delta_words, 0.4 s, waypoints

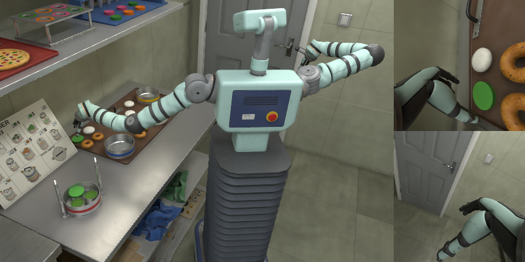R 605 716 1658, -28 94 19, 56 0 83, 81, tips 13 -10 103, 18 89 104, 3 90 105. L -577 959 1340, -37 91 -17, 43 0 -90, 49, tips 13 3 105, 13 -81 105, 6 -36 63. Base. Camera 1884, 2 57 82, 100 -4 0

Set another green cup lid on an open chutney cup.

R right 0 L left 1 down 50 tipaway 0 close 1t500500500i500500500m500500500 B500500500
